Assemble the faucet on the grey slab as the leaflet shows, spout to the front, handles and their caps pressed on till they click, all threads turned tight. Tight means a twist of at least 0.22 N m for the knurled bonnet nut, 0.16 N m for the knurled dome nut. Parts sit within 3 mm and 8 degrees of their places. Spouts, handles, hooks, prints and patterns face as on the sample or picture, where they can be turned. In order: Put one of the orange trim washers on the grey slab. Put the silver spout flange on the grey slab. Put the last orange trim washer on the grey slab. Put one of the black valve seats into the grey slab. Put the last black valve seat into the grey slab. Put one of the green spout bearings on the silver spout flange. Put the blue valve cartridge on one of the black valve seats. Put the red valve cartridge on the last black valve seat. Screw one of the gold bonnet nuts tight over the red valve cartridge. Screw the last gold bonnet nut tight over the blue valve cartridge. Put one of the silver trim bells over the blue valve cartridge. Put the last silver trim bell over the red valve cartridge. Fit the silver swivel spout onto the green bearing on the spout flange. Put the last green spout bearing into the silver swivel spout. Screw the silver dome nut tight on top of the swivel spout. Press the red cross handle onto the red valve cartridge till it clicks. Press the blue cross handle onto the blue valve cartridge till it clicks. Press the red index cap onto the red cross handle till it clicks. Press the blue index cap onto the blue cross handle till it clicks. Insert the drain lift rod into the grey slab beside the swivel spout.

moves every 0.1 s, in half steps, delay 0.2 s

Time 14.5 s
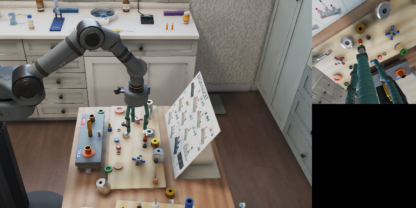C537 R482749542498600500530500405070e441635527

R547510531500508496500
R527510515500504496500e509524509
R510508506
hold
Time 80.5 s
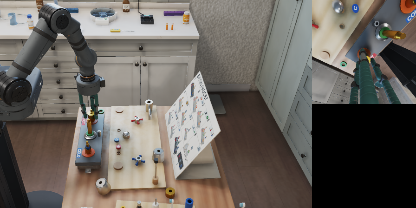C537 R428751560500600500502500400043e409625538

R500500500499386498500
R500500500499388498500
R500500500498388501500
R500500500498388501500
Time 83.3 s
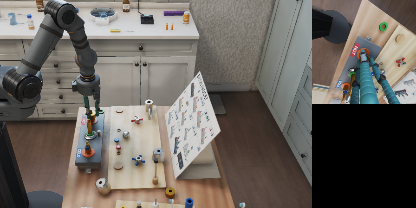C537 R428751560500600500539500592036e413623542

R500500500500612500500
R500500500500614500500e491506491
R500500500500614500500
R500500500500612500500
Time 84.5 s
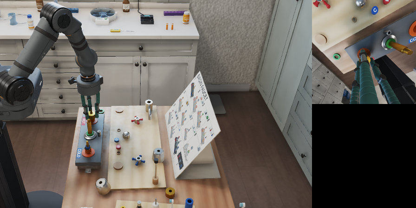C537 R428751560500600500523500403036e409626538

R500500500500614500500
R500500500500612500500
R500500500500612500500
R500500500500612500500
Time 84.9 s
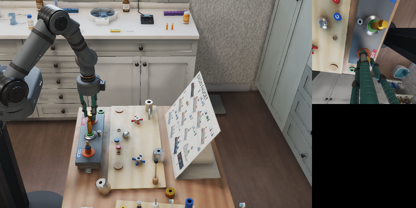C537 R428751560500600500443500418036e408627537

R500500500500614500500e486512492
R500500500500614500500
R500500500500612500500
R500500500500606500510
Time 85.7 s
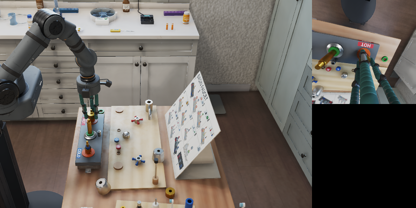C537 R428751560500600500416500555040e404630535

R500500500500390500500
R500500500500388500500
R500500500500388500500
R500500500500388500500
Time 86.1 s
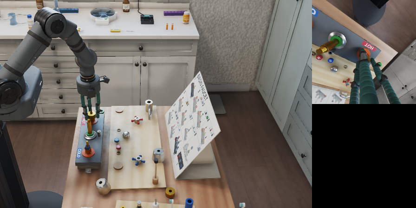C537 R428751560500600500400500507043e405629536

R500500500500388500500e504498503
R500500500499388498500
R499500498499386498500
R500500500500386500500
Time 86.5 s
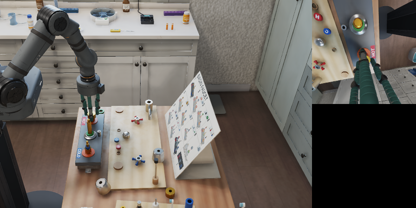C537 R428751560500600500427500431043e407627537

R501500502500388500500
R501500502500388500500
R499500498498388501500
R500500500498388501500
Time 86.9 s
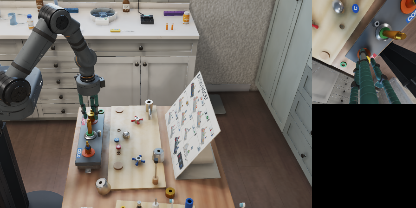C537 R428751560500600500503500400043e409626538

R500500500500388500500e504496503
R500500500500388500500
R499500498500386500500
R500500500500386500500
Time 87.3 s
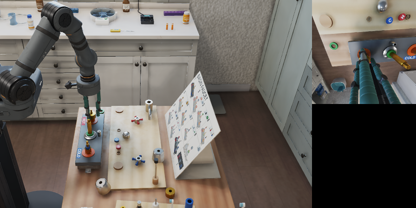C537 R428751560500600500576500434043e410625540

R500500500500388500500
R501500502500388500500
R500500500499388498500
R500500500499388498500e500500504
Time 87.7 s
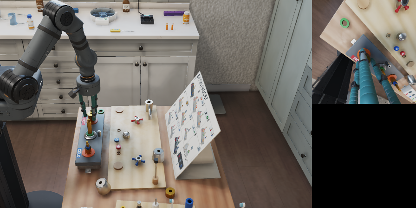C537 R428751560500600501599500512043e412624541

R500500500500386500500
R500500500498386501500
R500500500500388500500
R500500500500388500500
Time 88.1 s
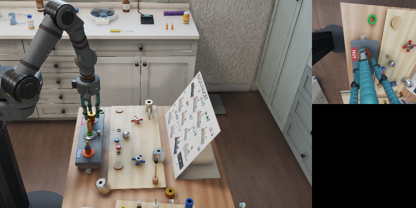C537 R428751560500600501557500582043e413623542

R499500498499388498500
R500500500499394498500
R500500500500434500500
R501500502500476500500
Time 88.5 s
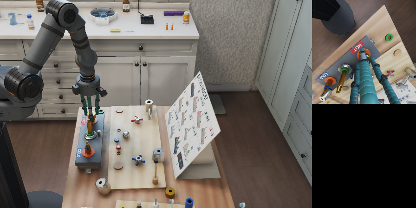C537 R428751560500600500478500598043e414622543

hold
R500500500
R500500500500500500488
R500500500500496500500
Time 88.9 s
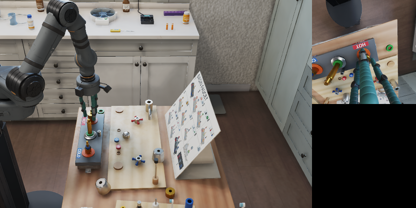C537 R428751560500600500450500587043e415622544

R500500500500502500500
R500500500500542500500
R500500500500586500500
R500500500500608500500
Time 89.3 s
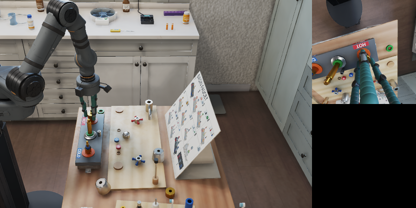C537 R428751560500600500450500586036e415622544

R500500500500612500494
R500500500500614500500
R500500500500614500500
R500500500500612500500
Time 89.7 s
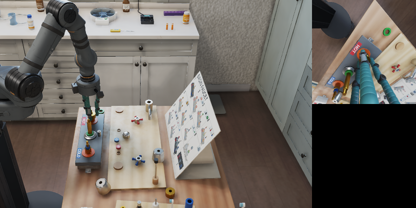C537 R428751560500600500519500598036e414622544

R500500500500612500500e485508485
R500500500500614500500
R500500500502614499500
R500500500502612499500
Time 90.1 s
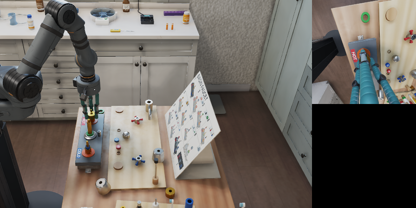C537 R428751560500600500585500552036e413623542

R500500500500612500500
R500500500500614500500
R500500500500614500500
R500500500500612500500e486508487
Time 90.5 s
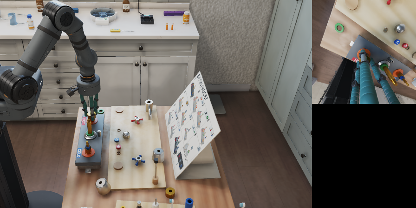C537 R428751560500600500596500471036e411624541

R500500500500612500500
R500500500500612500500
R500500500500614500500
R500500500500614500500
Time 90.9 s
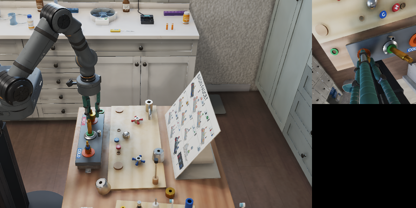C537 R428751560500600500543500410036e410626539

R500500500500612500500
R500500500500612500500
R500500500500612500500
R500500500500612500500
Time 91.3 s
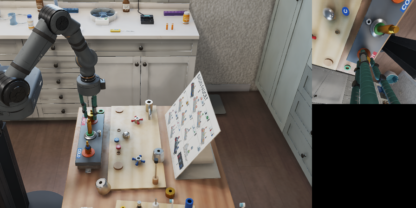C537 R428751560500600500462500408036e408627538

R500500500500614500500e485508490
R500500500500614500500
R500500500500612500500
R500500500500612500500
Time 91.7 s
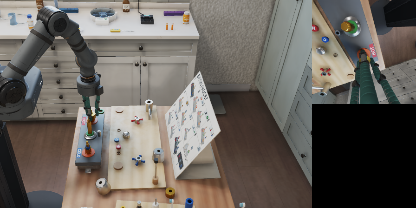C537 R428751560500600500406500467036e406628536

R500500500500606500510
R500500500500570500507
R500500500500524500500
R500500500500466500500
